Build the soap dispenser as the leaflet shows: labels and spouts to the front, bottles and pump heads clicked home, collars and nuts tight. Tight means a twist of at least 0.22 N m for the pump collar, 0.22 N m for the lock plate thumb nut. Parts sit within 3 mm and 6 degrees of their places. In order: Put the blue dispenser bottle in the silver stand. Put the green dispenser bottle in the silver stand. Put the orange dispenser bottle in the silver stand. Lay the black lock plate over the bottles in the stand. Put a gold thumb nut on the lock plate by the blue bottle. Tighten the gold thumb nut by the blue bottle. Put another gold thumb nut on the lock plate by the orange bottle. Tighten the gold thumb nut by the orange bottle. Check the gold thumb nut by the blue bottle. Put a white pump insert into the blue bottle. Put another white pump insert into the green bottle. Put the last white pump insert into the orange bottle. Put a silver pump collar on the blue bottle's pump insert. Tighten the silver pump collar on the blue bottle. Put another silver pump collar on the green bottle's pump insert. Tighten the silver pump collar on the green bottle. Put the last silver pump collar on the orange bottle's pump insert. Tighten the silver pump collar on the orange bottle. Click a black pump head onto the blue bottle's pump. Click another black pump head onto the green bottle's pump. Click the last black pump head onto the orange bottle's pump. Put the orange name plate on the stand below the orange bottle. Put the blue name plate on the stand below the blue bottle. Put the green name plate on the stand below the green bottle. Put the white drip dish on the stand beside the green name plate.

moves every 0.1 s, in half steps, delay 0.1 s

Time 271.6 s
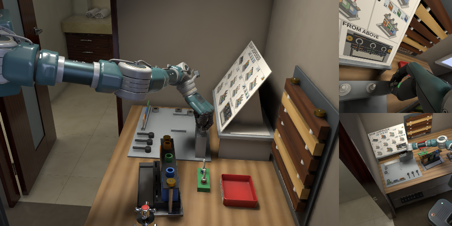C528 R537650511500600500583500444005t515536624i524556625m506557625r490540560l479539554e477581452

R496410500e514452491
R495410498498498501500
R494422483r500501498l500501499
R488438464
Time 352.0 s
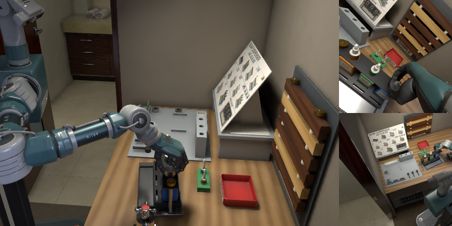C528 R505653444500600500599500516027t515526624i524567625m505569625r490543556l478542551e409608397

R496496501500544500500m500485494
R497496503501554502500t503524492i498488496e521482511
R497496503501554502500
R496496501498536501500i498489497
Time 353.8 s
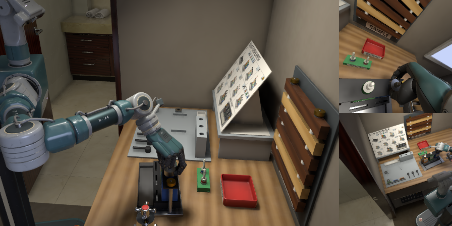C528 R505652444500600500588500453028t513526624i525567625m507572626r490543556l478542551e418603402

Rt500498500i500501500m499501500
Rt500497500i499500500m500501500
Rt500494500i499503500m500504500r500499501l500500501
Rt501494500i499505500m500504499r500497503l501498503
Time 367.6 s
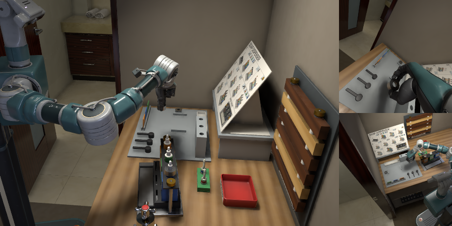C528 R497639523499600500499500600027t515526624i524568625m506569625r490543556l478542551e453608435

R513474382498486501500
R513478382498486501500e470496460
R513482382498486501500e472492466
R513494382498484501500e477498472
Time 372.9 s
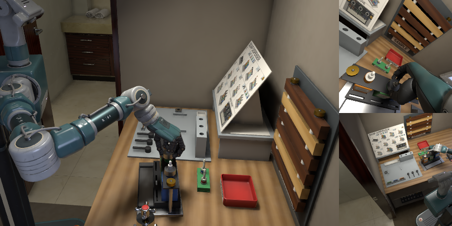C528 R504651463500600501594501467028t515525624i524568625m506569625r490543556l478542551e426611406

R497500503498576501500t499499500i500501500m500501500
R497498503496532501500t500498500i500501500m500501500
R496498500t501498500i500502500m500501500
R496498500498498501500t501495500i500504500m500504500
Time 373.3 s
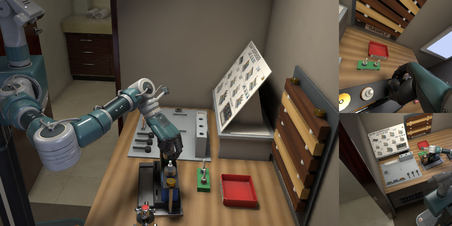C528 R504651463500600500578500437032t513523624i524570625m506571625r490543556l478542551e434610412

R498498501500462500500i500506500r500499502l500499501
R498496501500418500500r500498506l501498505
R496494500500396500500t501499500i500502500r500499505l501497505
R496496500500392500500i500499500r500499503l501499506
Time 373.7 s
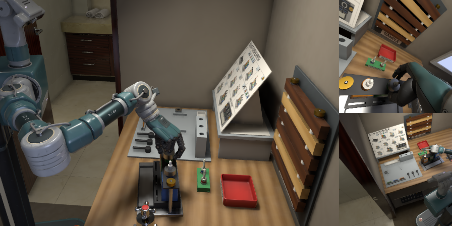C528 R504651463499600500596501472041t514519624i524576625m506575625r490541560l478540554e428611407

R500496500501396497500r500498503
R501498502501404497500r500498503l500500503
R501496502501408497500i500500501r500499503
R498498501502410499500l500500501
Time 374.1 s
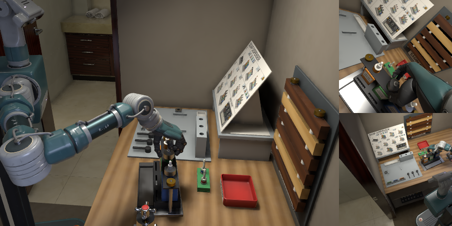C528 R504651463499600499585502552041t515519624i524575625m506575625r490539564l479539559e418613401

R498496501502410499500r500501501
R498498501500404500500r500501501
R499498503499398498500i500498500m500499500r500501501e558498534
R499500503501392497500t500504500i500494500m500495500
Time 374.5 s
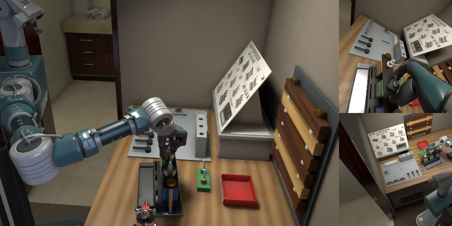C528 R504651462499600499531501595041t515519624i524575626m506575625r490540565l478539559e426614406

R499496503502390499500i500494500
R497498503500416500500t500504500i500493500m500495500e563498553
R497498503500462500500t500504500m500495500
Rt500503499i499497499m500499499
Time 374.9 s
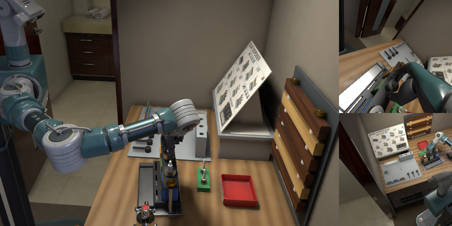C528 R504651463499600500474499597032t515521624i524568626m506570625r490540566l479539559e437614415

Rt501512498i499494498m500496498r500500498l500500499
R496500501497528499500t502520495i498490497m500493497r500500497l501500497
R496500501498574501500t503522494i499489497m500491497
R496498501500602500500t503523494i498487497m500491497r500500497
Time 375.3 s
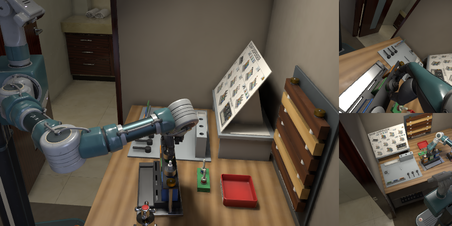C528 R504651463499600499489501599029t514524624i524567625m506567624r490540563l479539557e436613414

R496498501500608500500m499490497r500500497l500500498
R494498502500604500500l500500498
R494500502500596500500t505521494i498487496r500500497l500501498
R494500502500592500500
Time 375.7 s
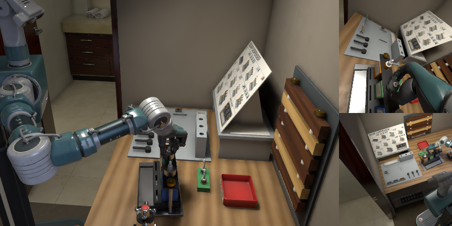C528 R504651463498600500562501579028t513524624i524567626m506568625r491540560l479540555e422613403

R497500503499592498500r500501497l500501498
R497500503500590500500
R497500503498592501500
R497500503498598501500t504522494r499501499l500501498
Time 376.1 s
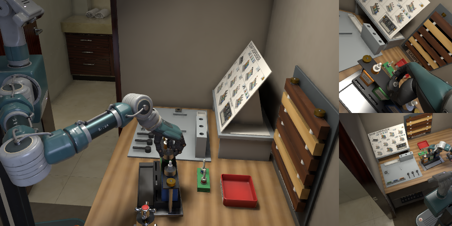C528 R504651463499600501599501515028t515524624i523568626m505567625r491541557l479541552e419613402

R497500503498604501500t502513497i499492498m500494498l500500499
R498500505498608501500t500502500i500499500m500499500r500500501l500500501
R498500505498594501500t500499500i500501500m500501500r501499501
R495500504498554501500t500499500i500501500m500501500
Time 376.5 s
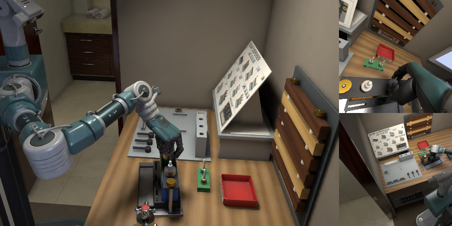C528 R504651463500600501586500450030t514523624i524568626m505568625r490541557l478541552e429613408

Rt501498500i500502500m500501500
Rt501497500i500502500m500501500
Rt501496500i500506500m500504500r500500502l500500501
R499498503m500505500r499500504l501498503
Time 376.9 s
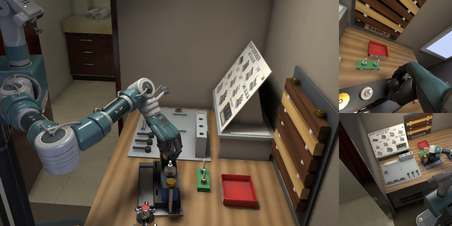C528 R504651463500600500578500438037t515520624i524572626m505572625r491541558l478541553e434613412

Ri500503500m501504500r499499504l500499503
Rm501501500r500498503
Rr500499503l500500502
hold
Rl500500502
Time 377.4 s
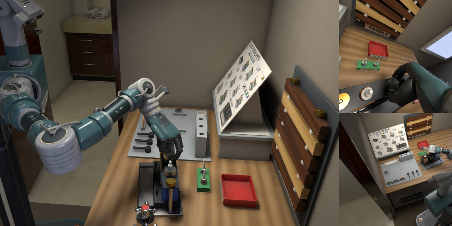C528 R504651463499600500578500438042t515519624i524575626m506575625r490539564l478540558e434613412

Rr500501501l500500502
R497500503r500501501
Rr500501501
Rr500500501
R499498503
hold
R497498503
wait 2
R498498501500492500500
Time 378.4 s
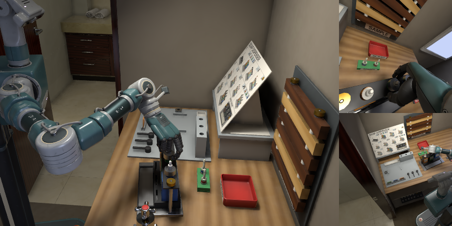C528 R504651463499600500578500438042t515519624i524575626m506575625r490540566l478540559e434613412

R498500501500454500500
R496500500500414500500
R495498498502394499500
R497496499501392497500
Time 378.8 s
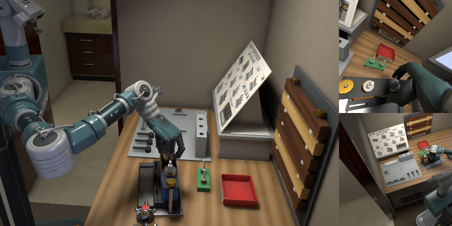C528 R504651463498600500597502476042t515519624i524575626m506575625r490540566l478540559e424614405

R498498501501398497500
R498498501501402497500
R500498500502404499500
R500496500502406499500e512498504
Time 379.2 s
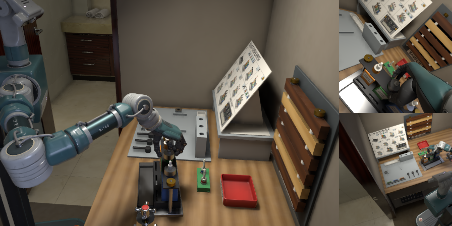C528 R503651463498600499591502541042t515519624i524575626m507575625r490540566l478540559e418614401

R498498501502406499500
R498496501501400497500
R499500503501394497500t500503500i500496499m500497500
R499498503501392497500t500505500i500493499m500495500
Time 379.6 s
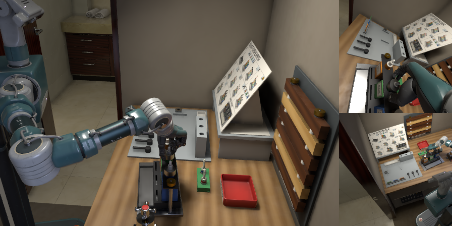C528 R504651463499600500542501591042t515519624i524575626m507575625r490540566l478540559e424615405

R499498503500396500500i500494500m500495500
R497498503500434500500t500504500i500496500m500495500
R497498503500476500500t500499500i500496500m500495500
R494498500497496499500t500506499i500499499m500499499
